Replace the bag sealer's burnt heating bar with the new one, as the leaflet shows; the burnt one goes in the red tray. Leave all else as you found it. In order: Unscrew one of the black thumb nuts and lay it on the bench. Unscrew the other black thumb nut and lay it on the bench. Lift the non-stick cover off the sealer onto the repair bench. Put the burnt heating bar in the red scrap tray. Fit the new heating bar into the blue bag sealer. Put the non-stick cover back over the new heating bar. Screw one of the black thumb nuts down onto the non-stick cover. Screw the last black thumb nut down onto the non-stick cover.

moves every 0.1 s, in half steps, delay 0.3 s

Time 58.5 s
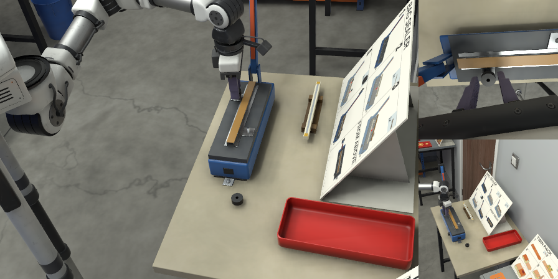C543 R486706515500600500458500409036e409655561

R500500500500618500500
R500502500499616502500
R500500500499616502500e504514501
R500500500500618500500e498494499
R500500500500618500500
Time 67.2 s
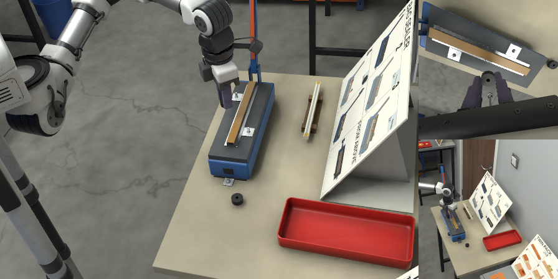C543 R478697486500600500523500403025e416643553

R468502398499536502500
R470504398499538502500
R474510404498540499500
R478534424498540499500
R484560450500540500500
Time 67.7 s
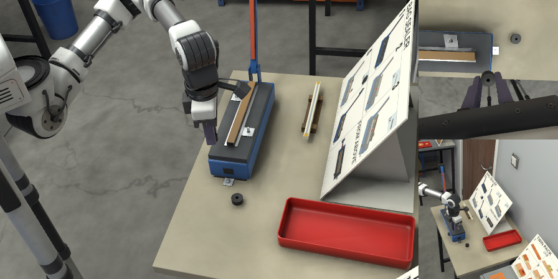C543 R470697458500600501487501401025e433646542

R493584476499538502500
R498596493497536501500
R500584500498530499500
R500564500498524499500
R498542499500514500500
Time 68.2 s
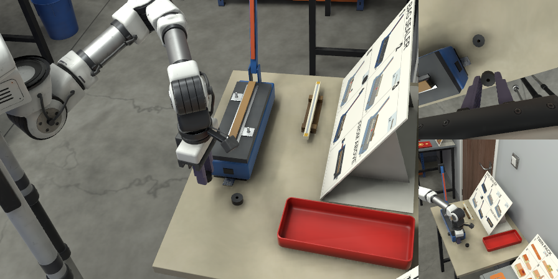C543 R467717448500600500453500412025e443655535

R500526500500504500512
R500512500
hold
hold
hold
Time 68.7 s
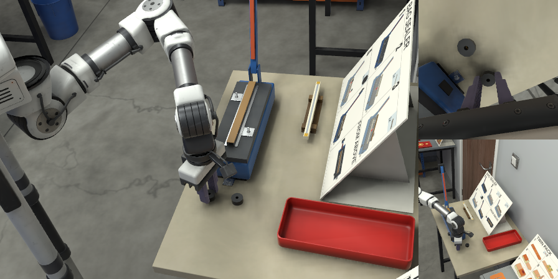C543 R467725448500600500446500416025e444660536

hold
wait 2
R500476500
R500448500
R500426500e492468497
R502418505500502500497e490466499
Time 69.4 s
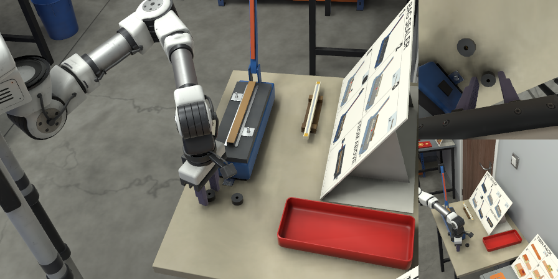C543 R467725448500600500446499416037e444660536

R510418520500514500500e484476509
R518428538502530501500
R530452566502550501500
R539476588500566500500
R544492603499574502500e450514552
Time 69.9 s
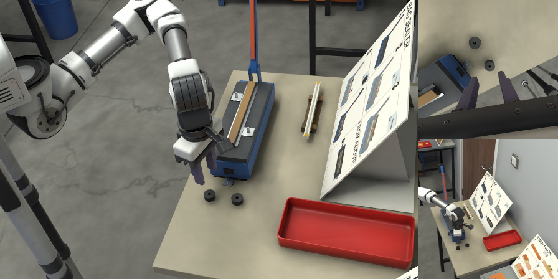C543 R469703453500600500437500422035e440652538

R546500605499576502500e450508546
R544500603500578500500e447496541
R545502601500576500500e455498533
R543502594503570499500e468510525
R537508583502562501500e470496519
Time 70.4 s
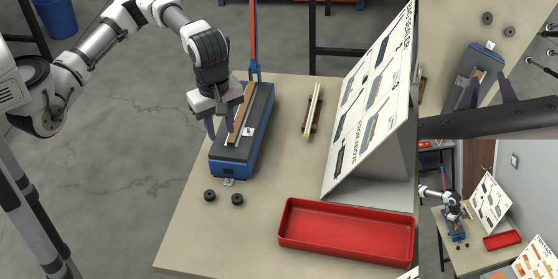C543 R481700479500600499402499479034e427656551

R525524555500544500500e479494512
R513540528501524498500
R505542510
R501530503500502500475
R498516499
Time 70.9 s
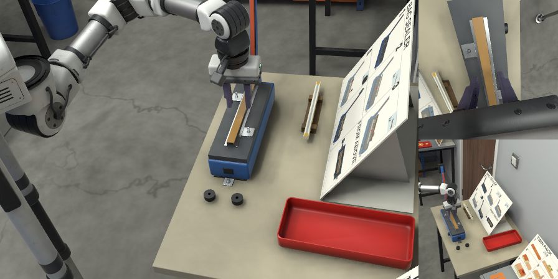C543 R489705498500600500404500526034e420657556

hold
R500500500
hold
hold
hold
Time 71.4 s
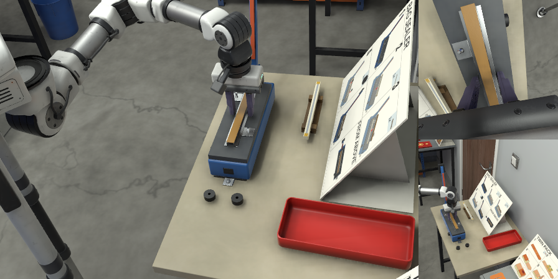C543 R489709498500600500404500527022e420659556

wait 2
R500476500
R503456497
R512452483
R527462467
R544480441
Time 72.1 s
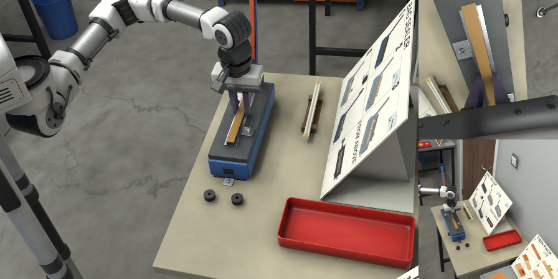C543 R489704498500600499404500527018e420657556

R560494421
R567500413
R566502415501500498500
R554520430
R539544450
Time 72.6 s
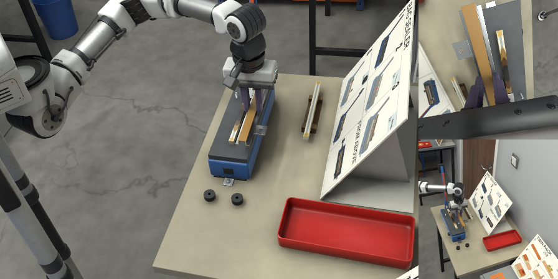C543 R502699481499600500404499527018e436653542

R522576474
R508596490
R500592500
R499574502
R500548500
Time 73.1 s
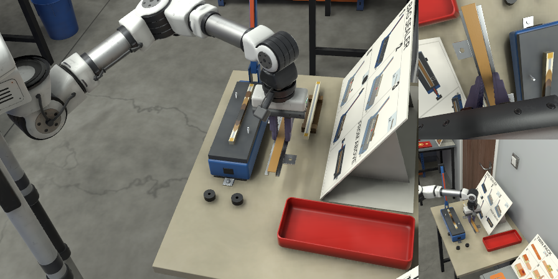C543 R511714469500600500404500527018e447660533

R500528500500500500514
R500512500
R500504500
hold
hold
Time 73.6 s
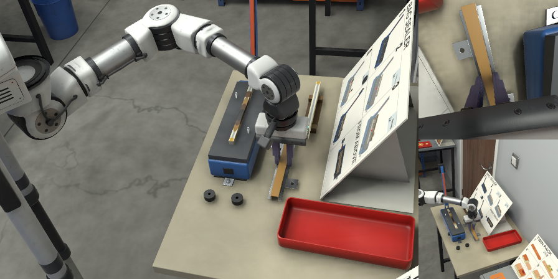C543 R511727470500600500404500527023e447666533

hold
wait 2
R500476500
R500452500
R499430502
R499420504500500500496
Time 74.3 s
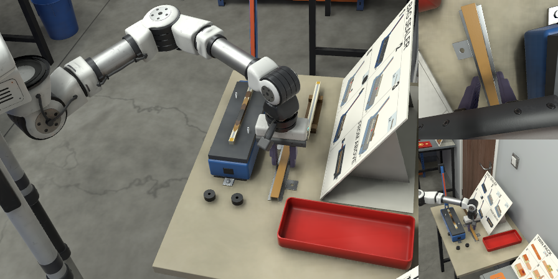C543 R511723470500600500404500527032e447665533

R493418508
R483426519
R466448543
R449472567
R440490581
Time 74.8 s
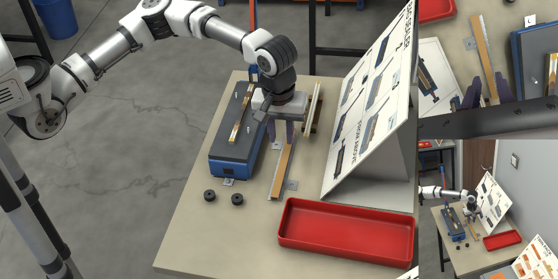C543 R508703473500600500404500527028e444655534

R437498582
R441504577
R450510565
R466526541
R484540520
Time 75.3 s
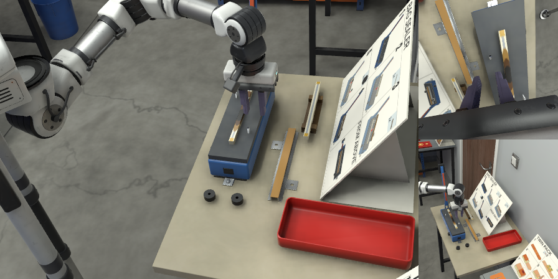C543 R492701494501600500404501527028e426654551

R495540507
R499528502
R500514500
hold
hold
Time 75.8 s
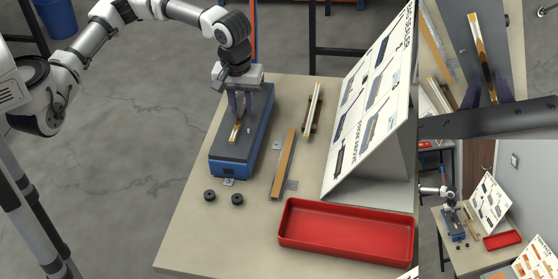C543 R489709498500600500404500527028e420658556

R500500500500500500472
hold
hold
hold
hold
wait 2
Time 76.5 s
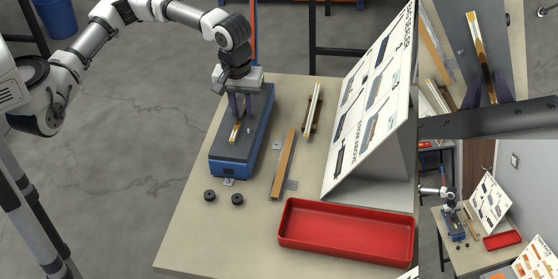C543 R489710498500600500404500527013e420658556

hold
R500478500
R501454498500498500500
R506448483500492500500
R513456462500482500500
R523474434500468500500
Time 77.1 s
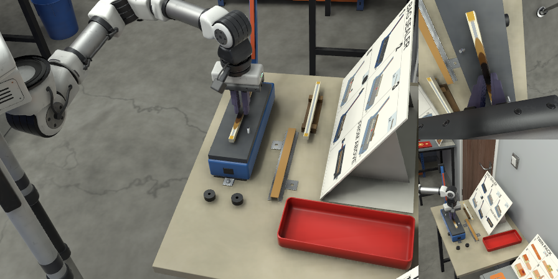C543 R489705498500600500404500527011e420656556

R534490410500456500500e566484445
R538498397500450500500
R540500393500448500500
R538500392501448498500
R539500391501448498500
